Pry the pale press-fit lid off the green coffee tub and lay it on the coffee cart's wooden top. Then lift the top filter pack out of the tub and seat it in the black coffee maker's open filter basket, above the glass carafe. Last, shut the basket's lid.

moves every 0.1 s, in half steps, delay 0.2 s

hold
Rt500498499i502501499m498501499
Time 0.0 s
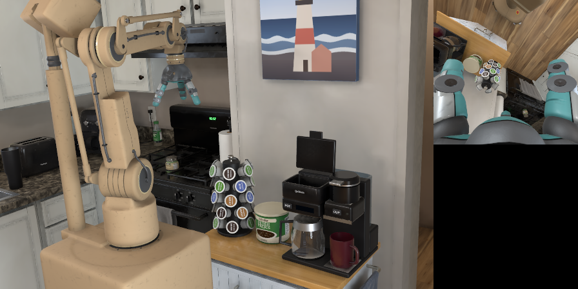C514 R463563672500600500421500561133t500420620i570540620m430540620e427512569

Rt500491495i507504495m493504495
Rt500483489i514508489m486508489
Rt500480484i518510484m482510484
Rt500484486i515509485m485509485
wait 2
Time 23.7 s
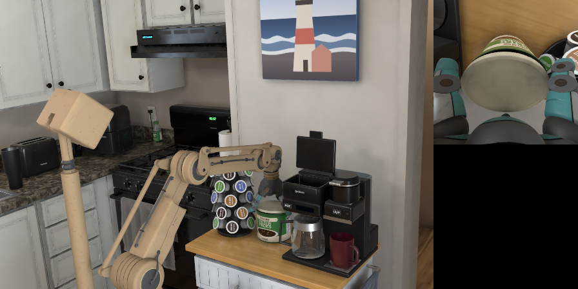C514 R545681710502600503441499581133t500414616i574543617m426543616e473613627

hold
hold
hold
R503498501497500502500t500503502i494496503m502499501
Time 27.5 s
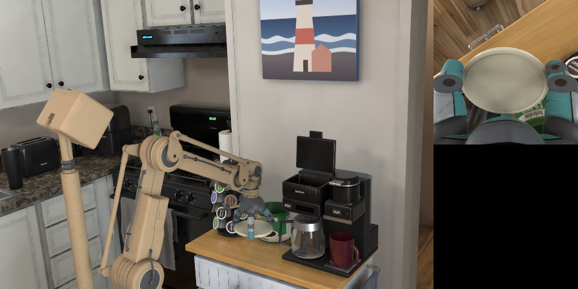C514 R521690675500600500519500598133t500419619i567539621m429541618e454593604

R492556507500528500500t499503501i494500502
R492550507500522500500t499503501i494499502
R495542503500514500500t499503501i494499502
R498536501t499503501i494500502
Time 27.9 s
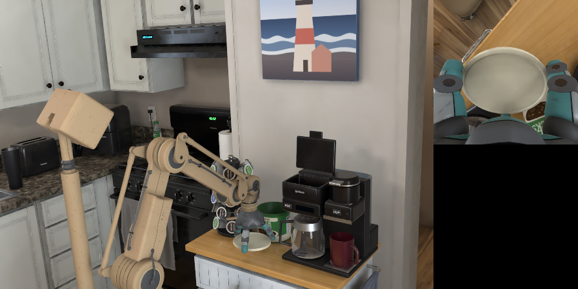C514 R519702677500600500539500592133t500420619i567539621m429541618e458596609

R500532500500502500500t499502502i494500502
R500528500t499502502i494500502
R500516500t499503502i494500502
R500504500t499503501i494500502
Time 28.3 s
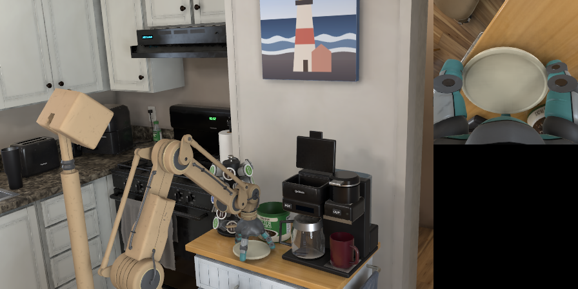C514 R519709677501600500542500591133t500419619i567539621m429541618e460598612

Rt499503501i494500502
Rt499503501i494500502
Rt500493496i504503498m497502498
Rt500492495i505503497m498501498
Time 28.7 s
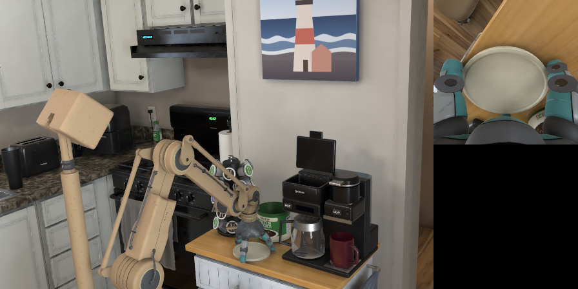C514 R519710677500600501542499591133t500419619i567539620m430541619e461599613

Rt500491494
Rt500493495i505503497m498501498
Ri505503497m496502497
Rt500498499i505503497m495503497
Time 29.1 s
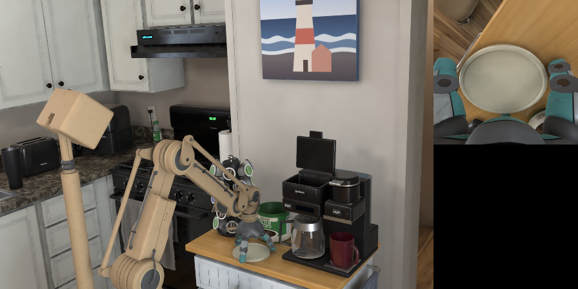C514 R519710677500600501542499591133t500410614i571541618m428542617e461599613

Ri505503497m495503497
Ri505503496m496502497
Ri503502497
Rt500501500m499501499
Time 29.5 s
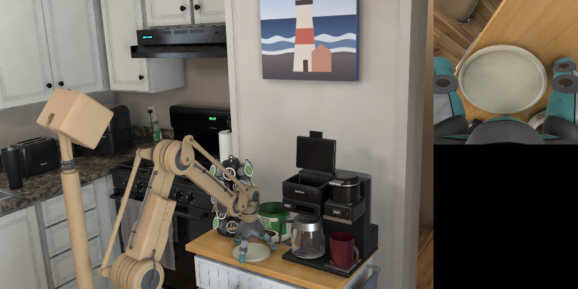C514 R519711677500600500542500591133t500408613i576544615m423544614e461599613

Rm500500501
Rt500501500m501499501
Rm501500501
R499496498t500501501i499500501
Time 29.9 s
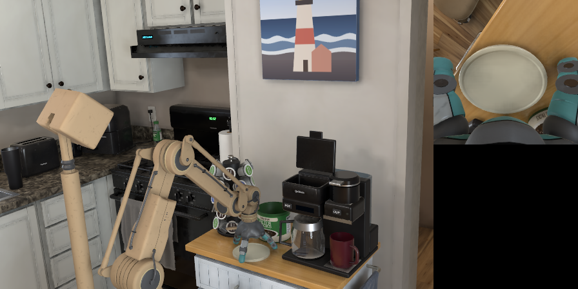C514 R519711677500600500542500591133t500409613i578545613m422545613e461599613

R500474500t500504503i497498503m503498502
R504446500500498500500m504498503
R518420499500490500500t500505503i496498503
R532406500500482500500t500505503i495497503m503498503
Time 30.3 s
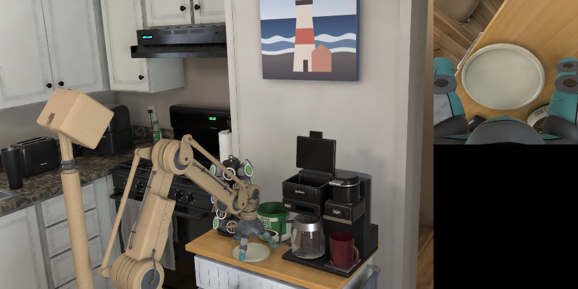C514 R519705677500600500541500591133t500412615i576544615m424544615e459597611

R540398502500476500500t500505503i495497503m503498503
R544400504500474500500t500501500i498499501m501499501
R550408517500476500500t500504502i494497503m507496503
R554422533500482500500t500501501i499500501m503498501
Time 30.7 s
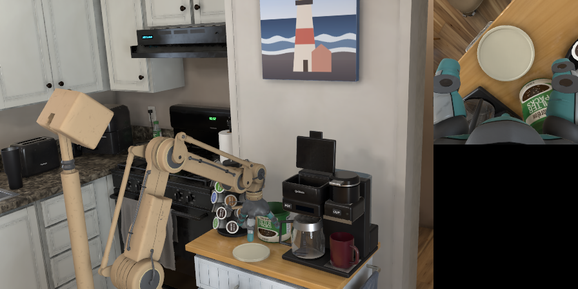C514 R527684678500600500526500596133t500417618i572541618m426542617e456594605

R553450555502488499500t500502502i498499502m502499501
R550474570502494499500t500500501i501501500m497502498
R548488578
R544494574
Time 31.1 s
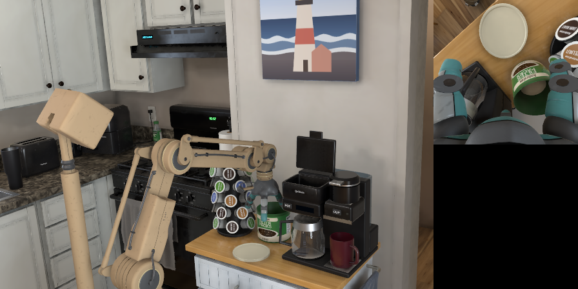C514 R538672688500600500517500599133t500418619i571541619m432539621e463599612

R534496559m497502498
R524498541
R512498521
hold
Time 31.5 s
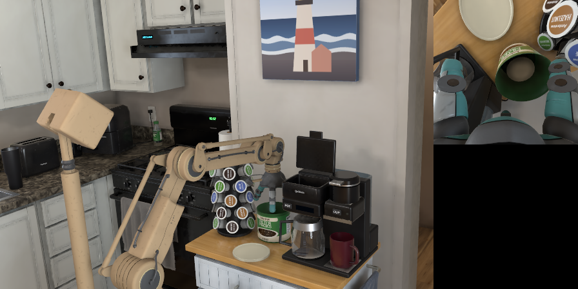C514 R545672701500600500517500599133t500418619i571541619m431540620e471608622

hold
hold
R500500500i502501498
Ri497498502
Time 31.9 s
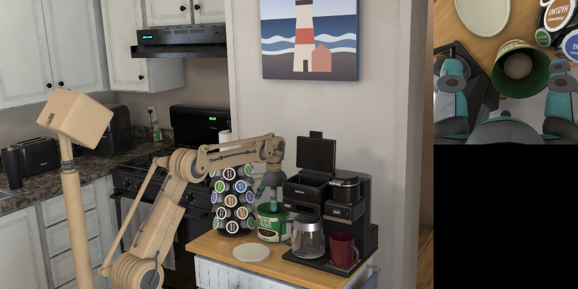C514 R546671702500600500517500599133t500418619i571541619m431540620e471609622

Ri494496503m506497503
Ri498499502m504498502
Ri497499502
Ri497499501m503498501
Ri497499501m503498501
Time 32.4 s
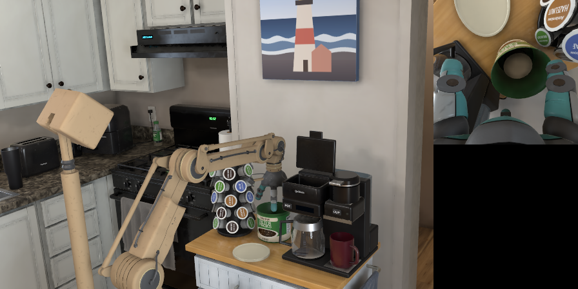C514 R546671702500600500517500599133t500418619i568540620m435537623e471609622

Ri497498501m503498501
Ri497499501m504498501
Rm504498501
Ri497499501m504498501
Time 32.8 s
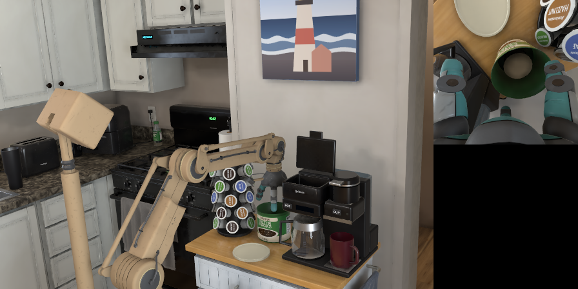C514 R546671702500600500517500599128t500418619i565537622m442534625e471609622

Ri497498501m504498501
R498500501m504498501
R495510503i497498502m504498501
R491518505m503498501
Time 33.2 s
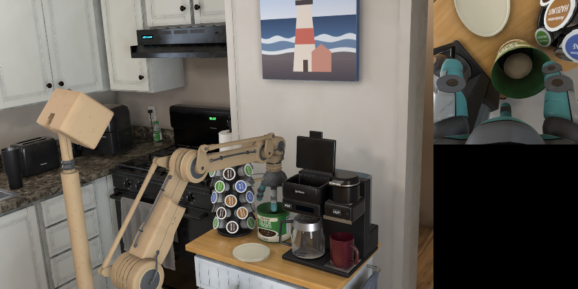C514 R546672702500600500517500599121t500418619i562536623m449530627e471609622

R491520508
R492514507i497498501m503498500
R497508502m503498500
Ri497498501
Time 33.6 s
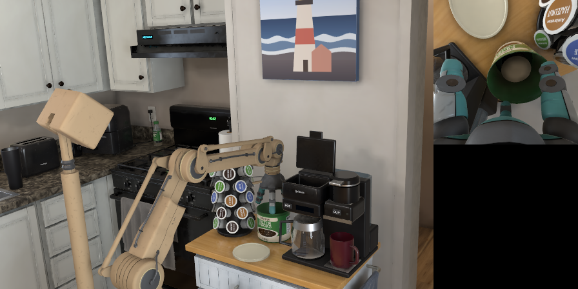C514 R544675703500600500517500599117t500418619i560535624m452528628e471609623

Ri497498501m503498501
hold
Ri497498501m503498501
Ri497498501
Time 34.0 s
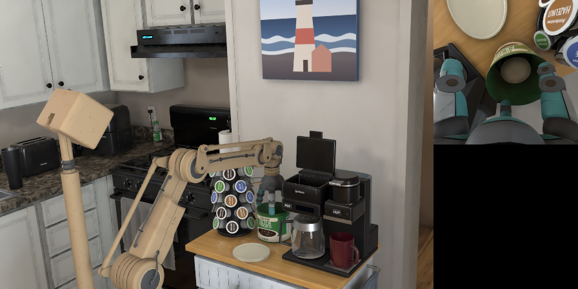C514 R544676703500600500517500599112t500418619i557533625m455526628e471609623

Rm503498500
Ri497498501m503498500
Rm504498500
Ri497498501m504498500
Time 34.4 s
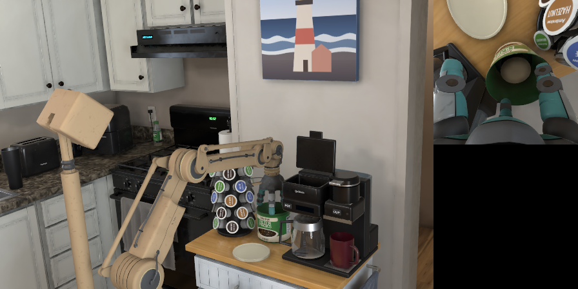C514 R544676703500600500517500599107t500418619i554531626m460523628e471609623

Rm504498500
Ri497498501m503498500
Rm503498500
Ri497498501m503498500
hold
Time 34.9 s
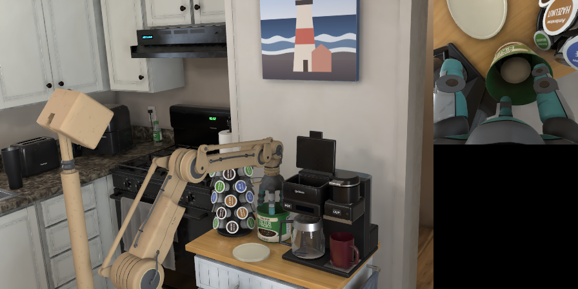C514 R544676703500600500517500599100t500418619i551529627m465520628e471609623

Ri497498501m503498500
Ri497498501
Ri497498501m503498500
R500502500m503498499
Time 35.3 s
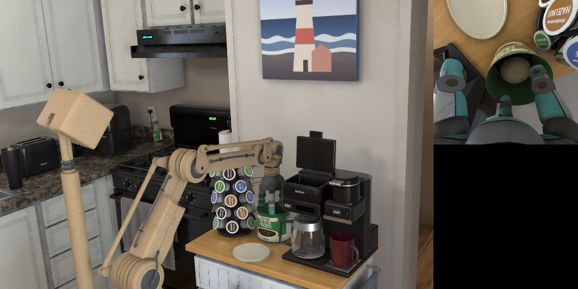C514 R544676703500600500517500599095t500418619i548527628m468519628e471609623

R502516499i497498500m503498499
R504532500i497498500m503498499
R506540499m503498499
R506542499i497498500
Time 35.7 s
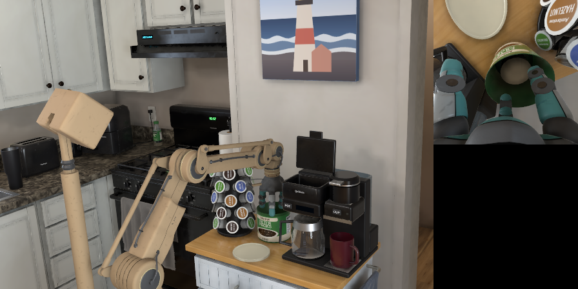C514 R544679703500600500517500599089t500418619i544525628m472516627e472610624

R505536497m503498499
R503526498i497498500
R502514499i497498500m503498499
hold
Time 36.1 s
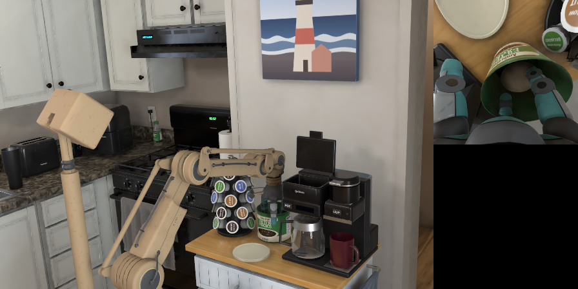C514 R546687703500600500517500599085t500418619i541524628m475515626e473611625

Ri497498500m503498499
hold
Ri503502500m497502501
Ri506503500m497502501
Rm494504502
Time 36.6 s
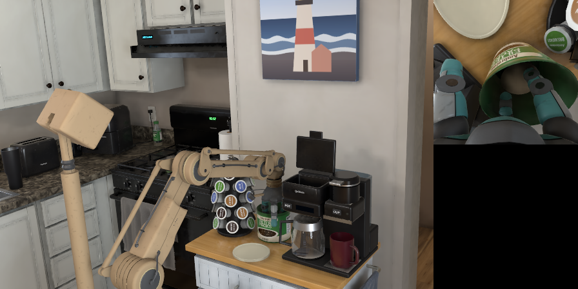C514 R546688703500600500517500599081t500418619i538522628m477513625e473612625

Ri505503500m493504502
Ri504503500m493504502
hold
Ri503502499
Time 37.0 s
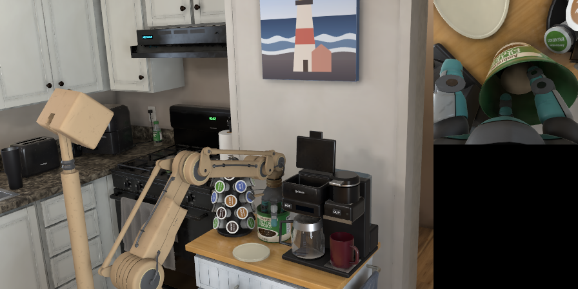C514 R546688703500600500517500599092t500418619i545526628m470517627e473612625

Ri503502499m497502500
hold
Rm497502500
hold
Rm497502501
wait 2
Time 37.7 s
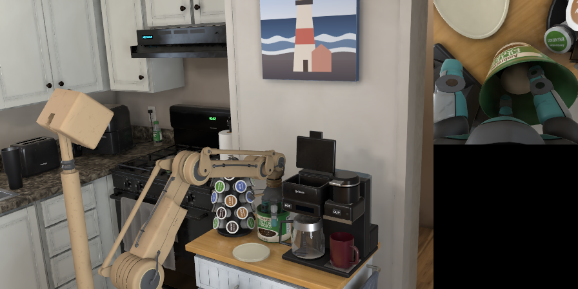C514 R546688703500600500517500599094t500418619i546526628m468518628e473612625

Rm497502500
Rm497502500
Rm496502500
Rm495503500
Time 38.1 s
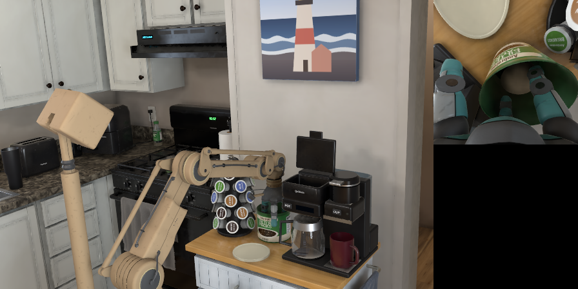C514 R546688703500600500517500599096t500418619i546526628m465520628e473612625

Rm495503500
Rm495503500
Rm494503500
Rm494503500
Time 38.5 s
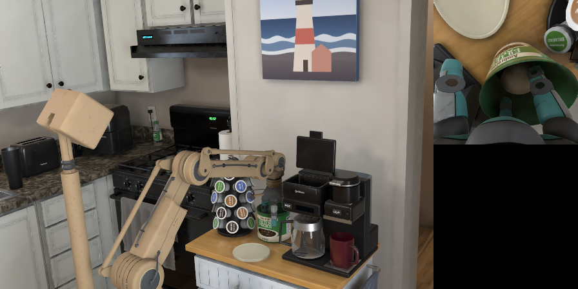C514 R546688703500600500517500599100t500418619i546526628m461523628e473612625

Rm495503500
hold
Rm497502500
hold
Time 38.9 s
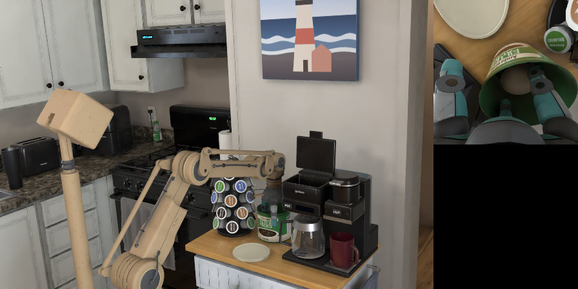C514 R546688703500600500517500599104t500418619i546527628m455526628e473612625

Rm497502500
hold
hold
Rm497502500
